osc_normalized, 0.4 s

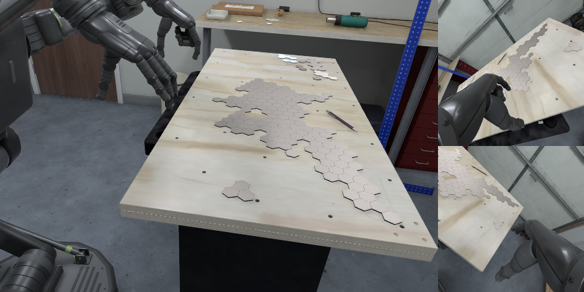R 441 -165 1082, 0 0 -100, 100 0 0, 96, tips 15 -12 123, 21 106 124, 4 106 125, -13 107 122, -28 104 102. L 482 171 1060, -1 0 -100, -100 2 1, 51, tips 15 -1 124, 15 -88 123, 6 -44 75, -10 -40 66, -21 -39 60. Camera 570 -692 1308, 3 85 -52, 100 0 5

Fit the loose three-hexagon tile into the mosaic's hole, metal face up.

[-0.028, -0.197, 0.041, 0.000, 0.000, 0.000, -1.00, 0.000, 0.000, 0.000, 0.000, 0.000, 0.000, 0.000, 0.000, 0.000, 0.000, 0.000, 0.000, 0.000, 0.000, 0.000, 0.270, -0.481, -0.207, 0.001, -0.012, -0.092, 0.42, 0.008, -0.088, -0.108, 0.009, 0.051, -0.067, 0.000, 0.000, 0.000, 0.000, 0.000, 0.000, 0.000, 0.000, 0.000]
